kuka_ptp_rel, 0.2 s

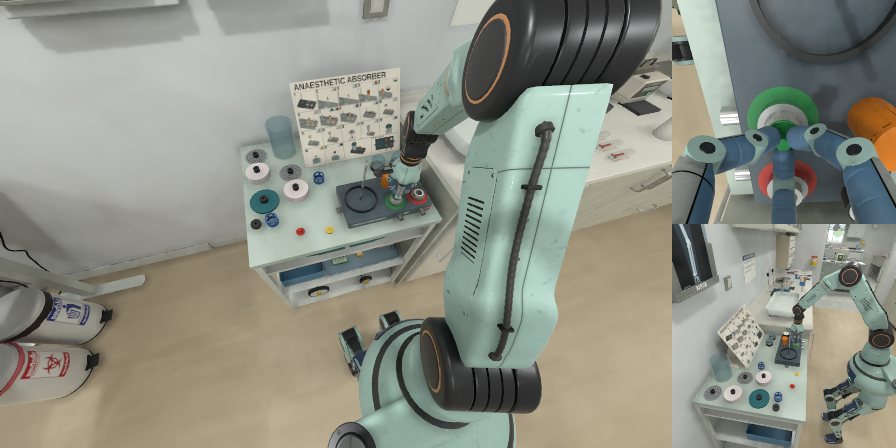R joints 22 25 108 4 39 13, 419 -178 85, 0 -1 -100, 78 -62 0, 7, tips 0 -12 146, 10 5 146, -10 5 146. Torso joints 249. Base. Head -20 59. Camera 38 186 681, 49 -18 -86, -34 -94 0

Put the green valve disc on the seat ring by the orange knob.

PTP_REL {A1 0.16, A2 0.65, A3 -0.20, A4 0.36, A5 -0.20, A6 -0.45}
GRIP(0.0)
SET_middle({middle_x -1.0, middle_y -1.3, middle_z 0.3})
